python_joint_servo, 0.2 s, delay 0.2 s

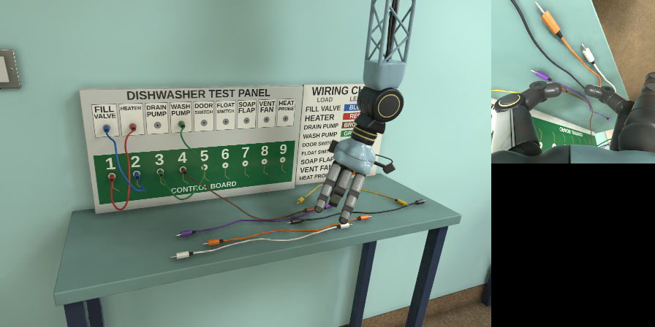R joints 15 55 -5 124 -76 -20 -61, 575 -94 56, 19 23 -95, -51 85 10, 38, tips 0 -31 158, 30 125 157, 0 30 160, -30 125 157. Torso joints 705. Camera 118 626 450, 70 -62 -34, -66 -75 3
arm.servo_j([0.254, 0.952, -0.080, 2.161, -1.326, -0.356, -1.065])
arm.gripper.move(0.038)
arm.move_thumb(0.000, -0.031, 0.158)
arm.move_index(0.030, 0.125, 0.157)
arm.move_middle(0.000, 0.030, 0.160)
arm.move_ring(-0.030, 0.125, 0.157)
torso.move(0.705)

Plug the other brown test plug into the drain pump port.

arm.servo_j([0.218, 0.950, -0.099, 2.181, -1.125, -0.367, -1.059])
arm.gripper.move(0.026)
arm.move_thumb(0.000, -0.026, 0.158)
arm.move_index(0.030, 0.125, 0.156)
arm.move_middle(0.000, 0.023, 0.160)
arm.move_ring(-0.030, 0.124, 0.157)
